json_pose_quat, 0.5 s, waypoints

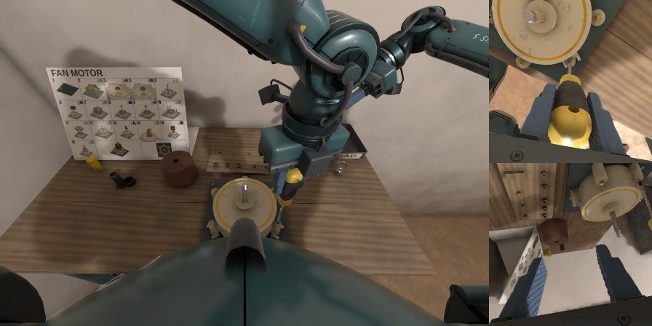R 507 -205 255, -20 72 -66, -97 -26 1, 52. L 297 -79 220, 0 1 -100, 30 -95 -1, 31. Base. Head 0 49. Camera 107 0 491, 66 0 -75, 0 -100 0
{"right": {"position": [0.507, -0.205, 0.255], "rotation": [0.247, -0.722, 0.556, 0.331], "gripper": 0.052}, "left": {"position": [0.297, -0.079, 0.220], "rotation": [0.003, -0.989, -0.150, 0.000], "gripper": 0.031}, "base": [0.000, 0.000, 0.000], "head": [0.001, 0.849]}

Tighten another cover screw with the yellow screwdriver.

{"left": {"position": [0.304, -0.085, 0.217], "rotation": [-0.001, -0.899, 0.438, -0.006], "gripper": 0.000}}
